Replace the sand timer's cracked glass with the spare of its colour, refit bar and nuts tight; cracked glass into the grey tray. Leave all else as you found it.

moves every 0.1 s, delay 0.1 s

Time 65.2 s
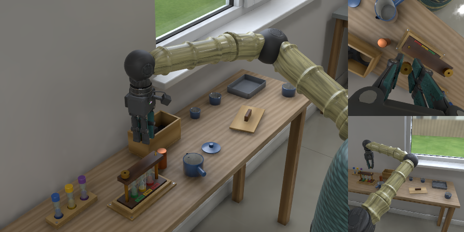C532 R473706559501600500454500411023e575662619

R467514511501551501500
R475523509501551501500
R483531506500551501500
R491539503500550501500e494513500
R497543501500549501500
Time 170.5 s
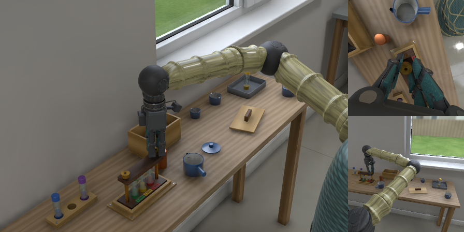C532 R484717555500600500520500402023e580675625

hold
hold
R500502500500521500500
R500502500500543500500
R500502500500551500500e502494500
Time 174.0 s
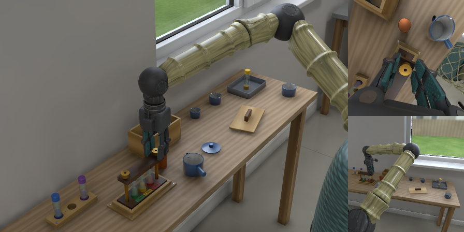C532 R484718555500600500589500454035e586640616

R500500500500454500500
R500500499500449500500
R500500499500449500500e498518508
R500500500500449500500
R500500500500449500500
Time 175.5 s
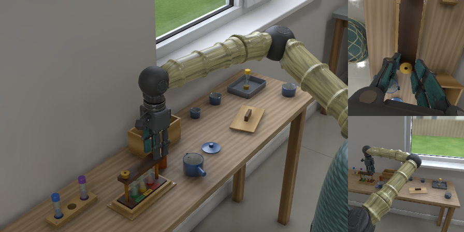C532 R484717555500600500429500570035e583661623

R500501500500449499500
R500500500500449499500e498511502
R500500499500448500500
R500500500500449500500
R500499500500449500500e497510501
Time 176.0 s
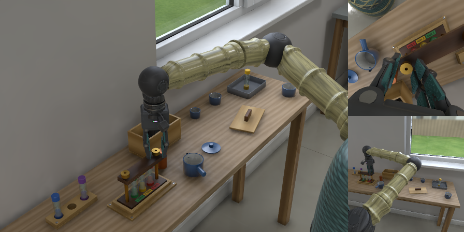C532 R484717555500600500402500480035e581667625

R500500499500449500500
R500501500500449500500
R500500500501449500500e498510501
R500500499501454500500
R500501499500472500500
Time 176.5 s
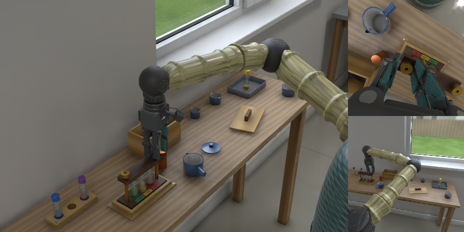C532 R484717555500600500461500408035e581672625

hold
hold
hold
R500499500500500500484
R500499499
hold
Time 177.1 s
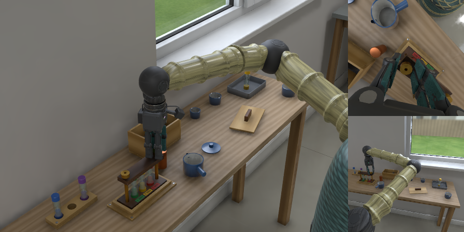C532 R484717555499600500475500403035e580674626

hold
R500500499500505500500
R500500499500524499495
R500500499500542499500e500494499
R500500500500550500500
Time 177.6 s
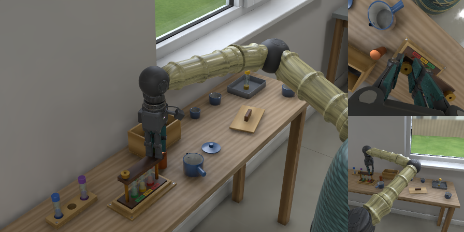C532 R484717555500600500460500408023e580672625

R500500500500551500500
R500500500500551500500e502492499
R500500500500551500500
R500500500500552500500
R500500500500552500500e502492499
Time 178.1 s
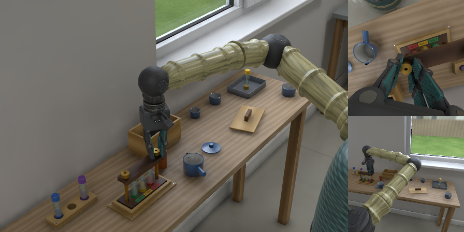C532 R484717555500600500402500480023e581668625

R500500500500551500500
R500500500500551500500
R500500500500551500500
R500500500500551500500e502490498
R500500500501551500500
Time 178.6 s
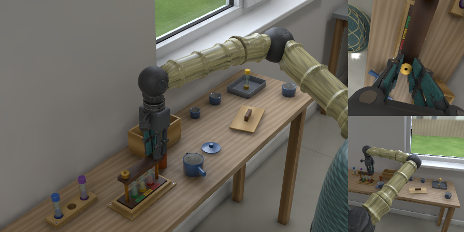C532 R484717555500600499429501570023e582661624

R500500500500551500500
R500500500500551500500e502489497
R501500500500551500500
R501500500500552500500
R501500500501552500500e502487496
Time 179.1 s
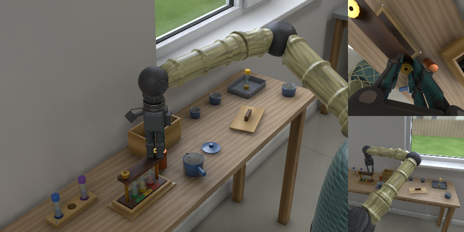C532 R484717555500600499518501598023e584655622

R500500500501551500500
R500500500500551500500
R500500500500551500500
R500500500500551500500e502487495
R500500500500551500500
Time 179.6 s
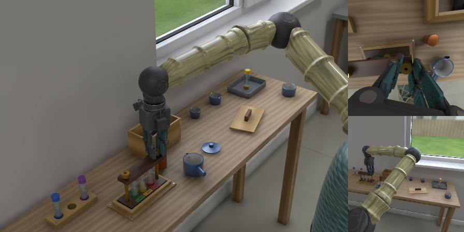C532 R484717555500600500592500540023e585647619

R500500500500551500500
R500500500500550500512
R500500500500534500500e501490495
R500500500501514500500
hold
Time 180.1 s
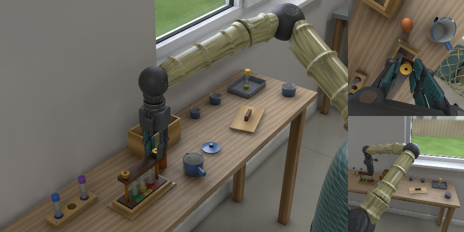C532 R484717555500600500590500456035e586640616

R500499499500498500500
R500500499500482500500
R500500500500462500500
R500500500500451500500e499518509
R500499500500449500500
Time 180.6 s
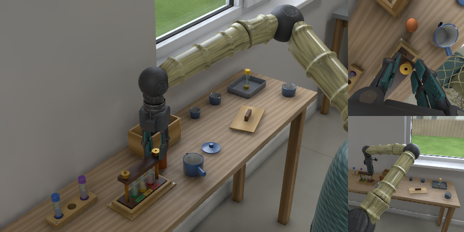C532 R484717555500600500598500481035e585642617

R500501500500449500500
R500500499500449500500e497516506
R500500499500449499500
R500500500500448500500
R500500500500449500500e498515505
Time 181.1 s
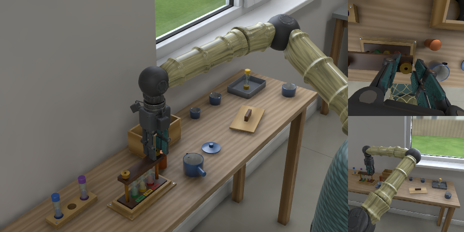C532 R484717555500600500571500570035e584651620

R500500499500449500500
R500500499500449500500
R500500500501449500500e497513503
R500499500500448500500
R500501500500449500500
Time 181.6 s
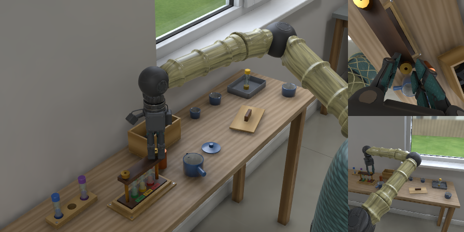C532 R484717555500600500482500598035e583658623

R500500499500449500500e497512502
R500499499500449500500
R500500500500449500500
R500500500501449500500e497512502
R500500499501449500500
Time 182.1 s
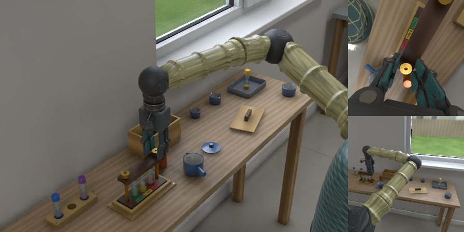C532 R484717555500600499408500540035e582664624

R500501499500449499500
R500500500500449499500
R500500500500449500500e499510502
R500500500500448500500
R500500500500449500500e499511502
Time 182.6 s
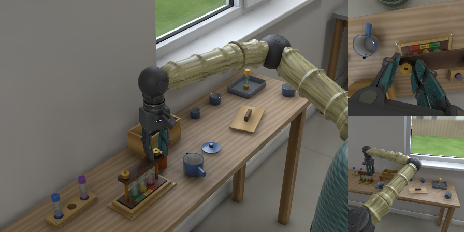C532 R484717555500600500416500446035e581670625

R500500499500449500500
R500500500501460500500
R500499500501481500500
hold
R500500499
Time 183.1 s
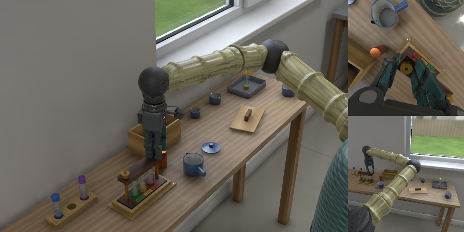C532 R484717555500600500475500403035e580673625

hold
hold
R500500500500500500484
hold
hold
hold
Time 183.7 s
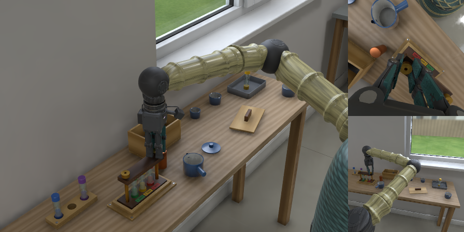C532 R484717555500600500476500403023e580673625

R500499499500504500500
R500499499500522500495e500499500
R500500499500541500500
R500500500499549500500
R500500500500551500500e503492500
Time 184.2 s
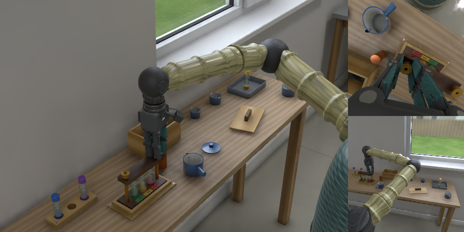C532 R484717555500600500446500416022e580672625

R500500500500551500500
R500500500500551501500
R500500500500552501500e503491499
R500500500500551500500
R500500500500551500500
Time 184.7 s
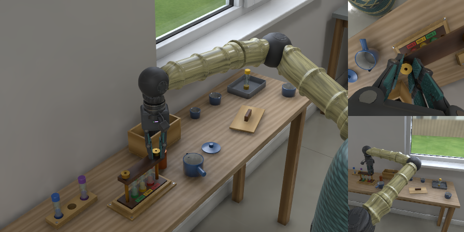C532 R484717555500600500400500498022e581667625

R501500500500551501500e503491499
R500500500500551501500
R500500500500551500500
R500500500500551500500e502489498
R500500500500552500500
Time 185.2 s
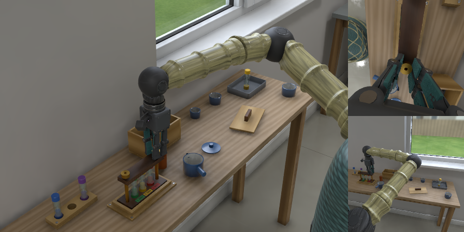C532 R484717555500600499442501581022e582661623

R500500500500552500500
R501500500501551500500e503488497
R500500500500551500500
R500500500500551500500
R500500500501551500500e502487496
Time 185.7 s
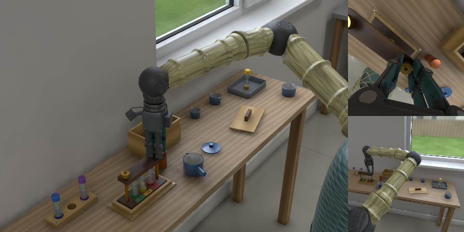C532 R484717555500600499535501594022e584655622

R500500500500552500500
R500500500500551500500
R500500500500551500500
R500500500500551500500e502486494
R500500500500551500500
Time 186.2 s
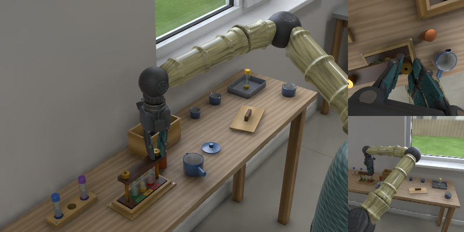C532 R484718555500600499597500524022e585646619

R500500500500550500513
R500500500501536500500e501489495
R500499500501515500500
R500499500500503500500
hold
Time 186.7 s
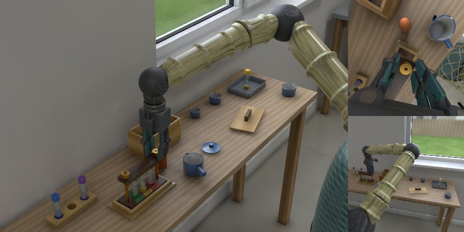C532 R484718555500600500589500454035e585640616

R500500500500484500500
R500500500500463500500
R500500500500452500500
R500500499500449500500e497517507
R500500499501449500500
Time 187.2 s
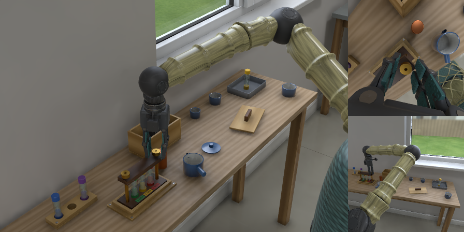C532 R484718555500600500600500498035e585644618

R500500500500449500500
R500500500500449499500e498516506
R500500499500449500500
R500501499500448500500
R500500499500448500500e497514504
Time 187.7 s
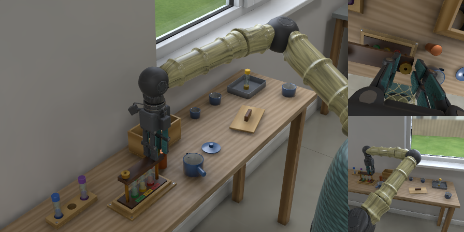C532 R484718555500600500558500581035e584653621

R500499500501449500500
R500500500501449500500e498514504
R500499499500449500500
R500500500500449499500
R500500500500449499500
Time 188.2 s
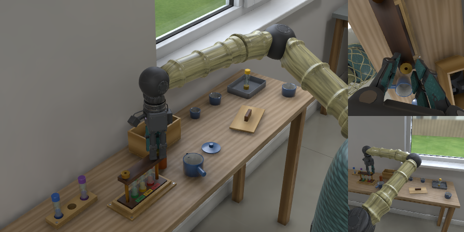C532 R484717555500600500465500594035e583660623

R500500499500449500500e498513503
R500500499500449500500
R500501500500449500500
R500500500500448500500e498512502
R500500500500449500500
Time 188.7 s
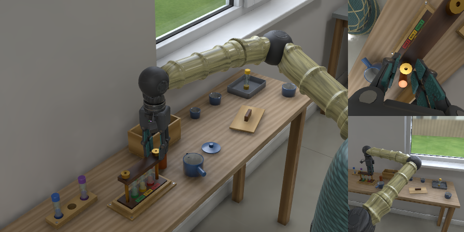C532 R484717555500600500403500523035e582665624

R500500500500449500500
R500500499501449500500e497510501
R500500499501449500500
R500500500500448499500
R500500500500449499500e498510501
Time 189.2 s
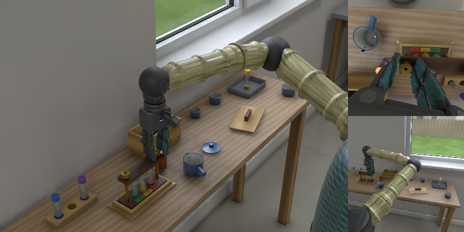C532 R484717555500600500426500432035e581671625

R500500499500459500500
R500500499500479500500
hold
hold
R500500500500500500500
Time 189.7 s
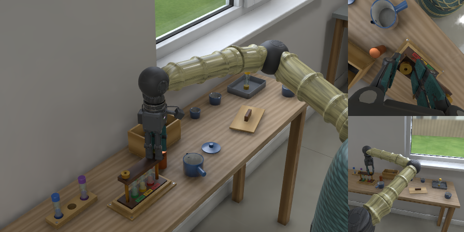C532 R484717555500600500475500403035e580674625

hold
R500500500
R500500500500500500481
hold
hold
hold
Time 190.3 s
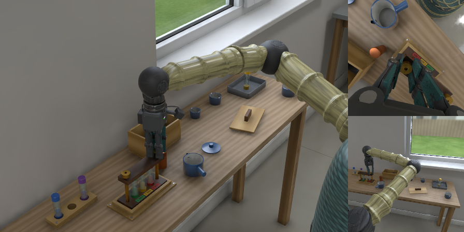C532 R484717555500600500476500403022e580674626

hold
R500500500500500500492
R500500500500510500500
R500500500500530500500
R500500500501544500500e502494500
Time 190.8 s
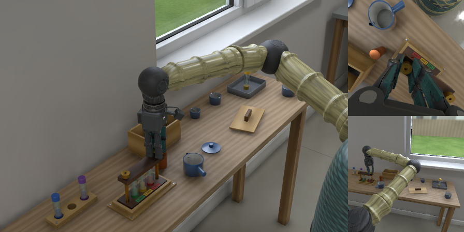C532 R484717555500600500464500407022e580674625

R500500500501549500500
R500500500500550500500
R501500500500550500500e502491499
R501500500501550500500
R500500500500551500500
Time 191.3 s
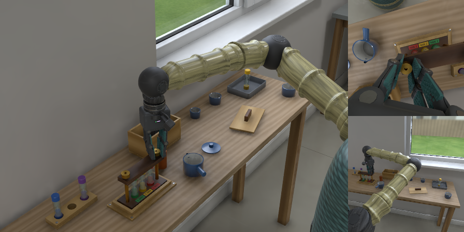C532 R484717555500600500403500474022e581669625

R500500500500550500500e502492499
R500500500500550500500
R500500500500550500500
R501500500501550500500e502490498
R500500500500550500500
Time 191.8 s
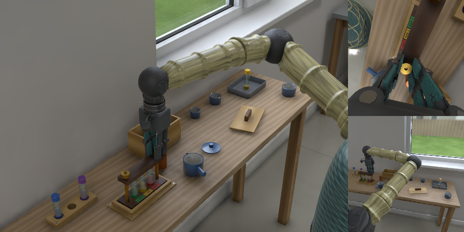C532 R484718555500600500417500556022e582663624

R500500500500550500500
R500500500501551500500e501489497
R500500500500551500500
R500500500500550500500
R500500500501541500500
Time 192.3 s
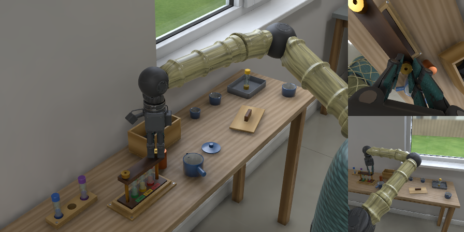C532 R484718555500600499508501600022e583658623

R500500500501529500500
R500500500500522500500e501497499
R500500500500520500500
R500500500500519500500
R501500500500519500500
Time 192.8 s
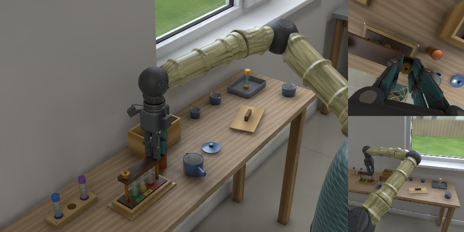C532 R484718555500600500553500584022e584654621

R500500500500519500500
R500500500500519500500
R500500500500519500500
R501500500500520500500e500497499
R501500500500520500500
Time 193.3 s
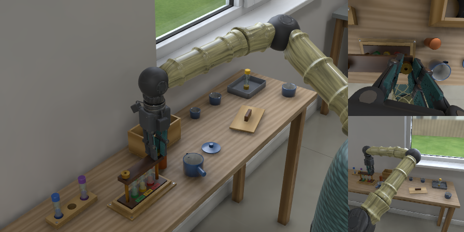C532 R484718555500600500583500556022e584650620

R500500500500519500500
R500500500500519500500
R500500500500519500500
R501500500500520500500
R501500500500520500500
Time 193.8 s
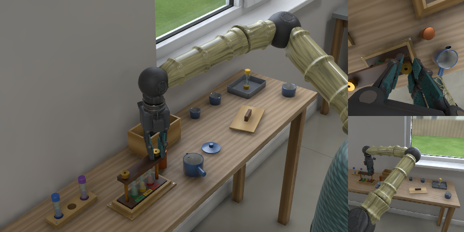C532 R484718555500600500597500523022e585647619

R501500500500520500500e501495498
R501500500500520500500
R500500500500517500500
R500500501501512500500
R500500501501509500500
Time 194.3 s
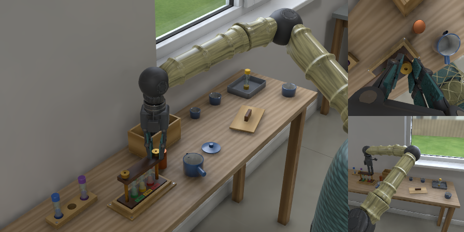C532 R484718555500600499600500491022e585644618

R500500500500499500500
hold
hold
hold
hold
R500500500500499500520
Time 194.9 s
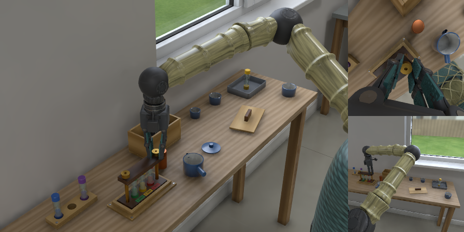C532 R484718555500600500599500490022e585644618

hold
hold
hold
R500497499
R500488499
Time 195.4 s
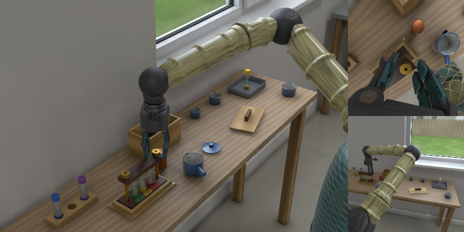C532 R484718555500600500600500491042e585644618

R501477499501498500505
R504469499504490500500
R506467499508481501510
R509472498512473502500e506484494
R512478497514468503506e508487497
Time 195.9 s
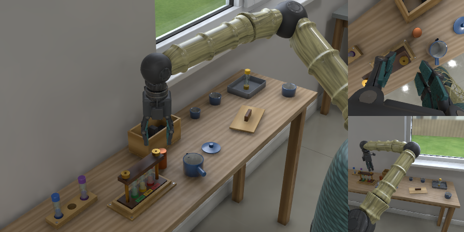C532 R486704555498600508599501511054e587637615

R512481497514467505500e513488500
R511482498513467506507e519490503
R511481497512467508500e524494508
R511482497511467510506e528499513
R511482497509468511500e532503516
